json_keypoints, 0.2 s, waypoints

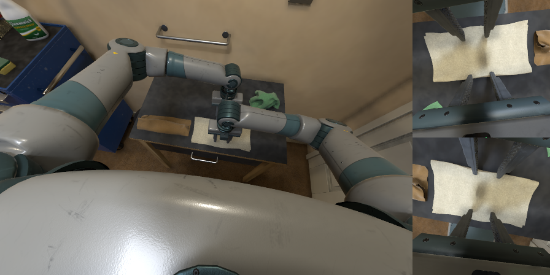R 416 -20 798, 8 0 -100, 4 -100 0, 50. L 533 -15 799, -9 0 -100, -4 100 0, 49. Base. Camera 116 9 1471, 41 6 -91, 15 -99 0
{"right": {"points": [406.4, -20.4, 917.1, 415.1, 15.0, 797.6, 417.6, -54.9, 797.5]}, "left": {"points": [543.6, -14.9, 918.4, 531.8, 19.8, 799.0, 534.4, -49.5, 798.8]}, "base": [0.0, 0.0, 0.000]}

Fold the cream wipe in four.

{"right": {"points": [406.4, -20.6, 899.1, 415.1, 15.0, 779.6, 417.6, -54.9, 779.4]}, "left": {"points": [543.2, -14.8, 900.5, 531.8, 20.2, 781.0, 534.4, -49.8, 780.8]}, "base": [0.1, 0.0, 0.000]}
